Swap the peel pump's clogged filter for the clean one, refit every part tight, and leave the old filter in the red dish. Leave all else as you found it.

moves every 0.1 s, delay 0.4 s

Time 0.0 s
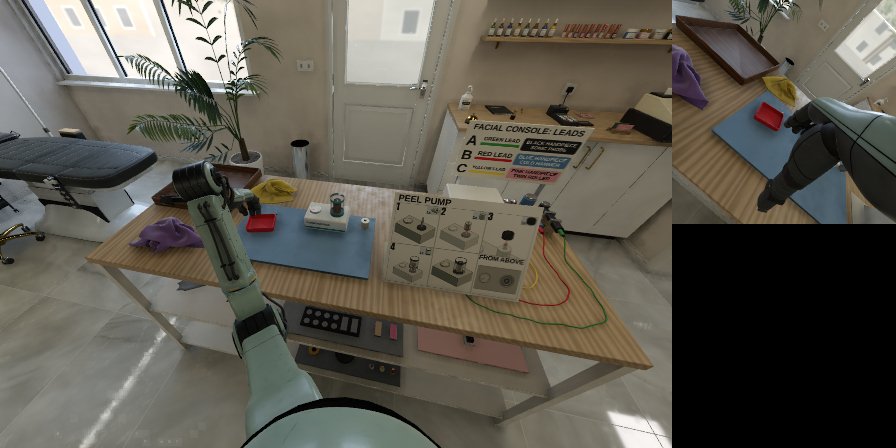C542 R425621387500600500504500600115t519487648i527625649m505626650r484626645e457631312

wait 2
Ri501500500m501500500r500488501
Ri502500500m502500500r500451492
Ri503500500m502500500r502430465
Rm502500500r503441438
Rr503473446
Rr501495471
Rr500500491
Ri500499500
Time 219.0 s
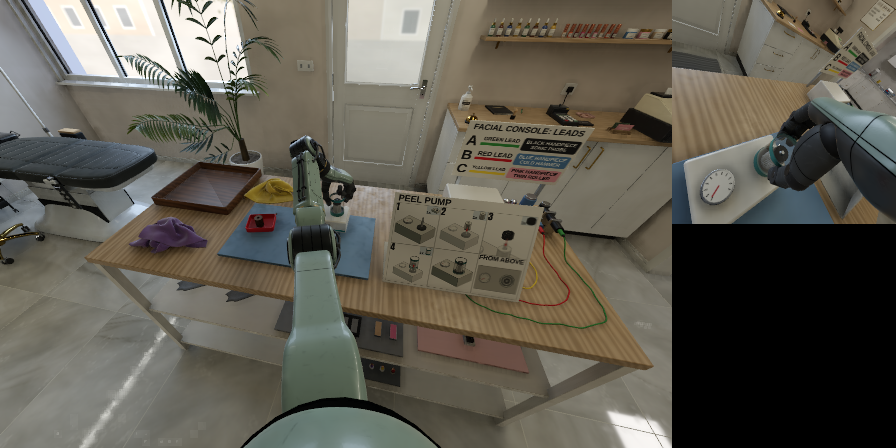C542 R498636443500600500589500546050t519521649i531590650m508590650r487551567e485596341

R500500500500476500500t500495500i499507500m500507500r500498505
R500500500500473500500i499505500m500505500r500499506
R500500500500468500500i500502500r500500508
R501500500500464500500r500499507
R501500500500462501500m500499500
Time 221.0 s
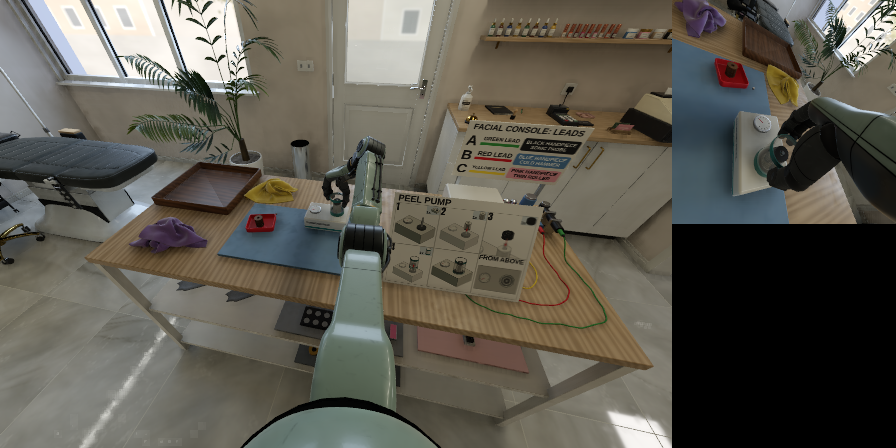C542 R498636443500600500429500571053t520519649i531592650m508591650r487548580e512595341

R500500499500511500500t501512498i499495499m500492498r500500496
R500500500500519500500t501517497i499492498m499490498
R500500500500523500500t501515498r500500496
R500500500500524500500t501516498i499492499r500500497
R500500500500528500500r500500497
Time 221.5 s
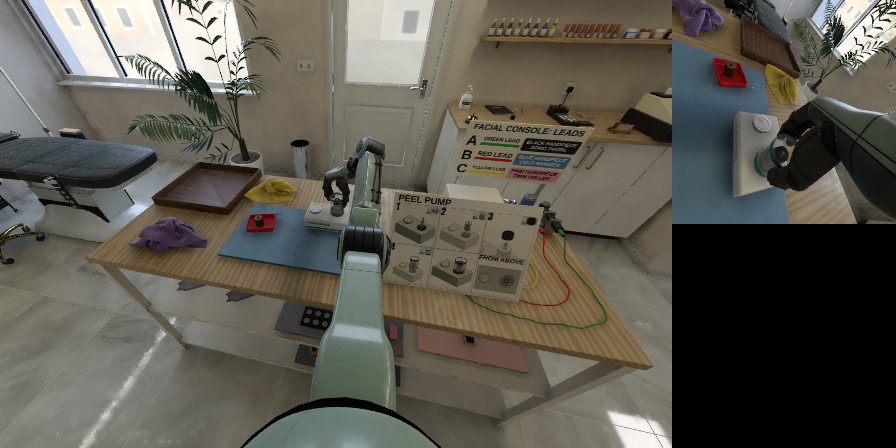C542 R498636443500600500432500573049t519521649i531589650m508590650r487549579e512596341

R500500499500533499500m500491498r500500497
R500500499500537499500r500501497
R500500500500538499500
R500500500499538499500t501515497r500501497
R500500499499538500500
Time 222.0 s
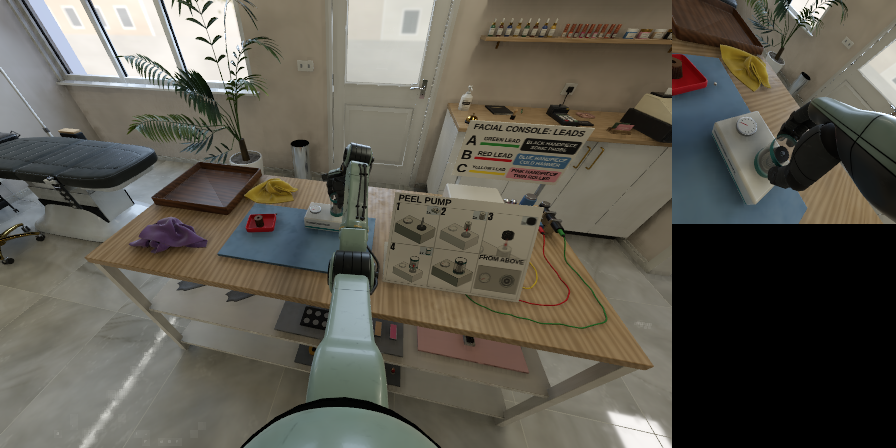C542 R498636443499600500474500597048t519522649i531588650m508589650r487549573e506611336

R500500499500538499500
R500500499499536499500r500501498
R500500499499531499500
R500500499499527499500
R500500499499526499500
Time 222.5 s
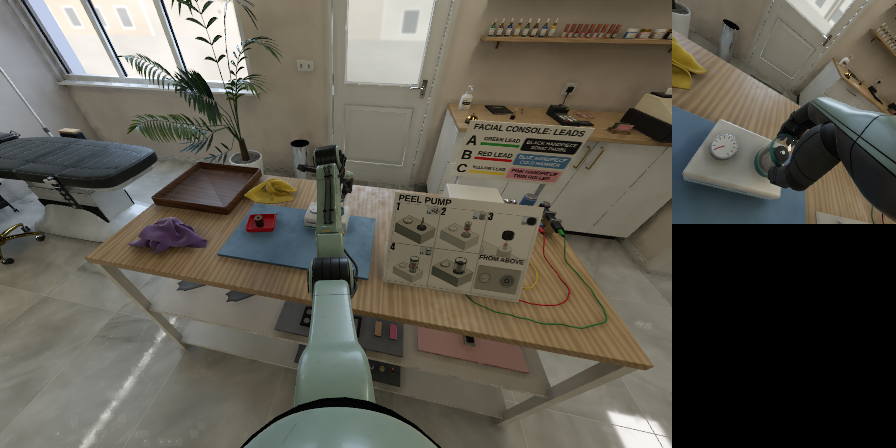C542 R498636443499600501545500589048t520522649i531588650m508589650r487550569e495614334

R500500499499522500500t500508499i499495499m500495499
R500500499499513500500t500501500i500499500m500499500
Rt500499500i500501500m500501500
R499500499500499500500i500501500m500501500
R499500499500492500500i500501500m500501500
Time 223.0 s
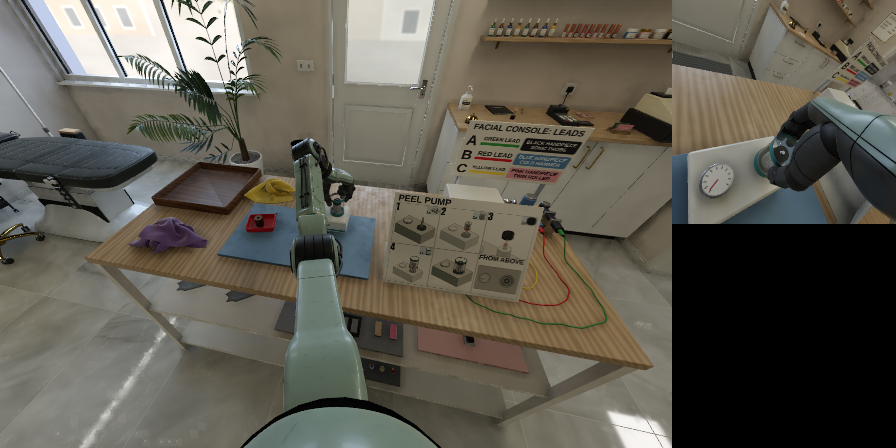C542 R498636443500600501587500549048t520521649i531588650m508589650r487551567e486598340

R500501499499483500500t500499500i500501500m500501500
R500500500500476500500t500496500i500504500m500505500
R500500500500474500500t500494500i499508500m500507500r500498505
R500500500500470500500t500496500i499506500m500505500r500499506
R500500500500465501500i500503500r500499506
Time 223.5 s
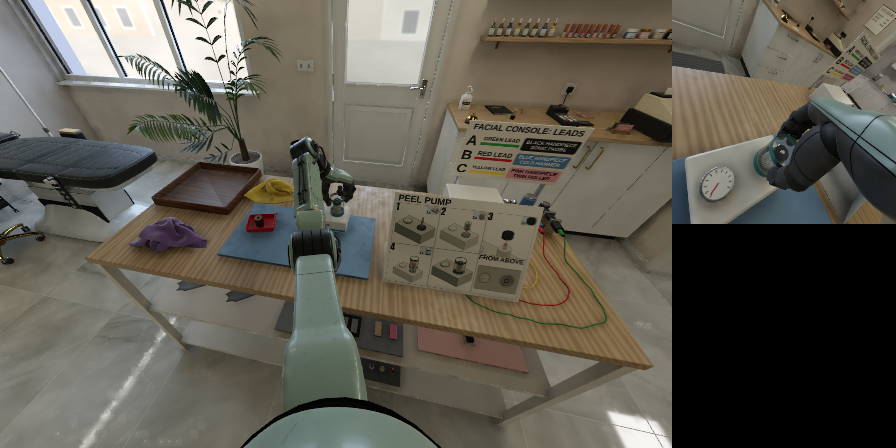C542 R498636443500600500585500553052t520520649i531591650m508591650r487551567e485598340

R501500500500463501500i500499500r500499507
R501500500500462501500r500499506
R501500500500462501500t500501500m500500499
R501500500500463501500r500500502
R500499501500463501500
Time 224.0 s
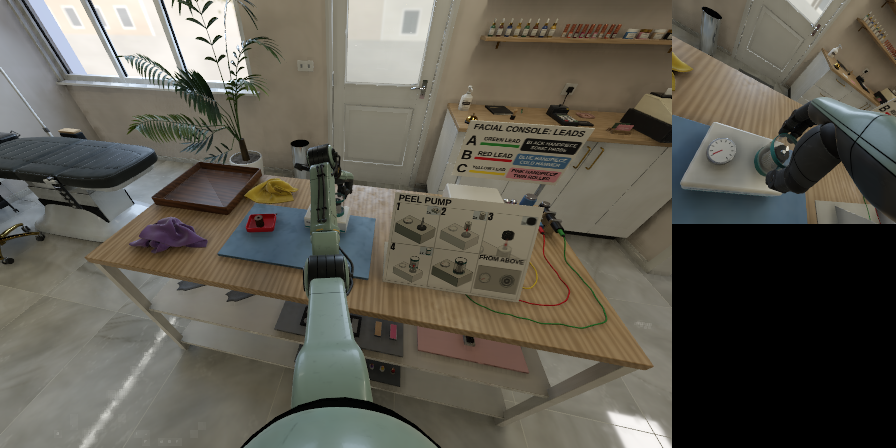C542 R498637443501600500542500591063t520515649i531598650m508597650r487549574e493613335

R500499500500464502500
R501499500500469502500
R501500500500473501500
R501500500500474501500
R500499500500478501500t499503500i500497500m500497500
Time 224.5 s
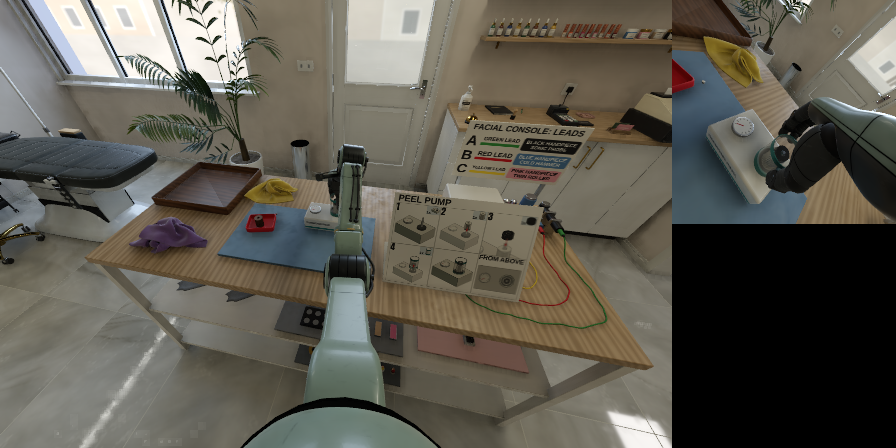C542 R498637443501600500472500596062t520515649i531597650m508597650r487548580e504613335

R500499500500487501500t499505500i500495500m500495500
R500500499499495501500i500495500
Rt500504500i500494500m500495500
R500499500500500500500t500504500i500494499m500496500
Rt500499500i500494500m500496501
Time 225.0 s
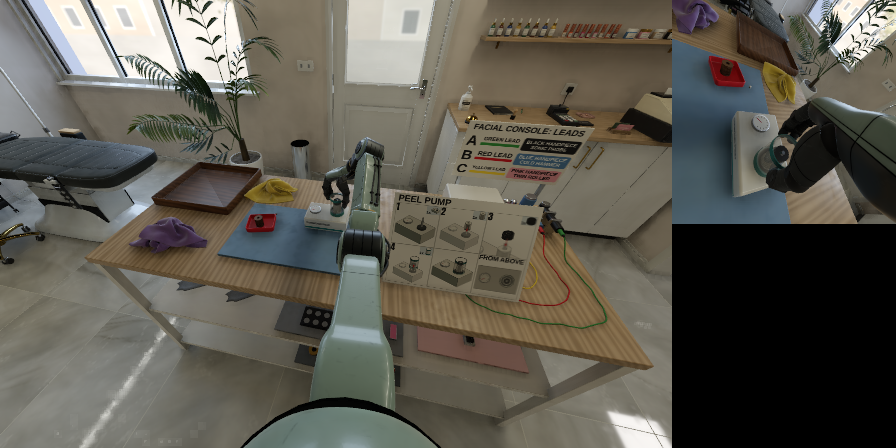C542 R498636443500600501431500572059t519517649i531595650m508596650r487548580e511598340

Rt500502500i500498500m500499500
R500500499500504500500t501508499i499496499m500498499r500500498
R500500499500513500500t501515497i499493498m500496498r500500496
R500500500500520500500t502516497i499492498m500494498
R500500500500522500500t502516497i499490498m500492498r500500496
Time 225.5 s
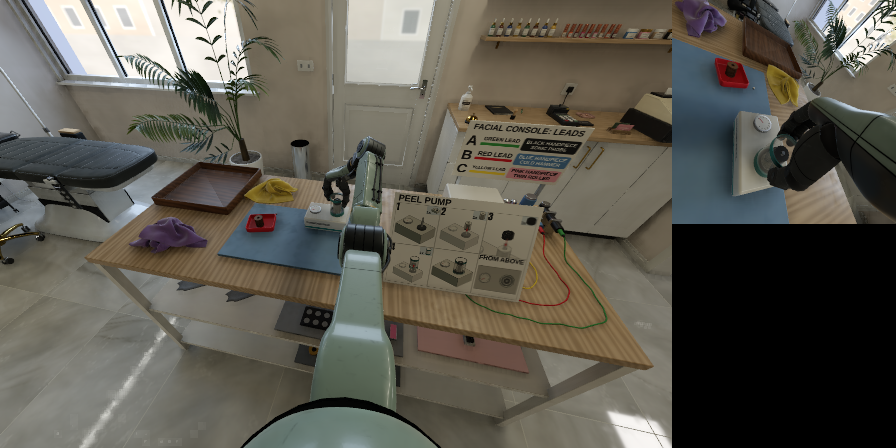C542 R498636443500600500429500571051t519519649i531589650m508590650r487548580e512595341

R500500500500523500500t502515498r500500497
R500500500500528500500r500500497
R500500500500534499500i499491499r500501497
R500500500500537499500
R500500500500538499500r500501497
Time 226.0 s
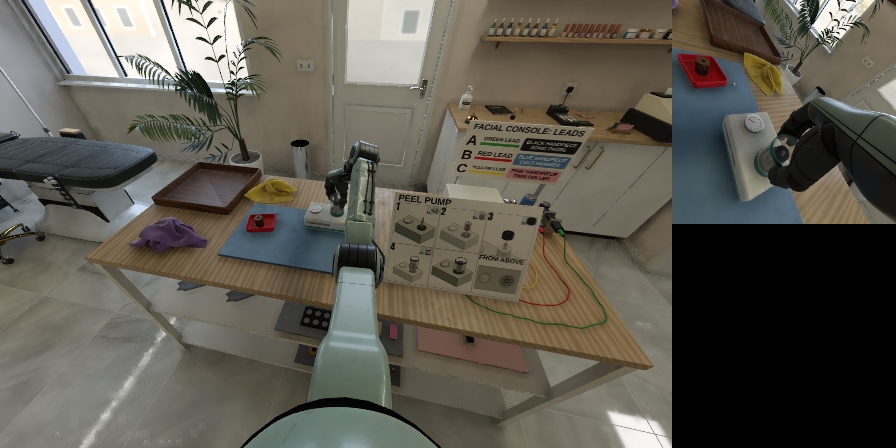C542 R498637443500600500453500588048t519522648i531589650m508590649r487548575e509606338

R500500500499539499500
R500500500499538499500r500501497
R500500499500538499500
R500500499500536499500
R500500499499531499500r500501499
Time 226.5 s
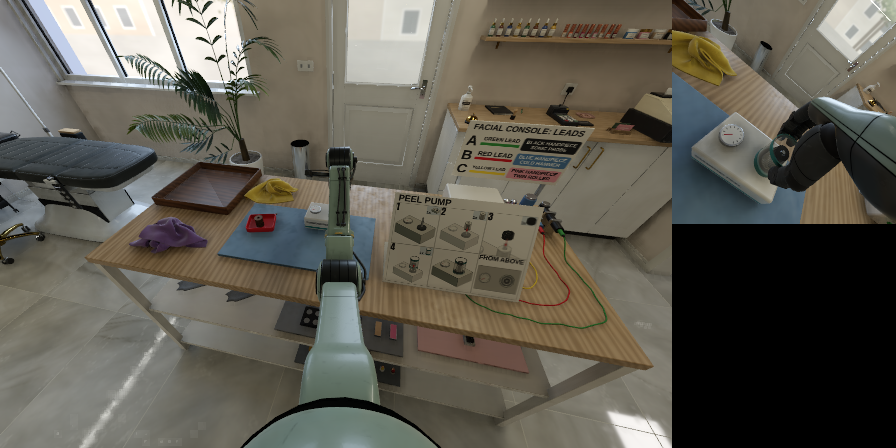C542 R498637443499600500518500598048t519522648i531589650m508589649r487550570e500616334

R500500499499527499500
R500500499499525499500
R500500499499520500500t500508499i499495499m500497499
R500500499500512500500t499500500i500500501m500501500
Rt500499500i500501500r500499500
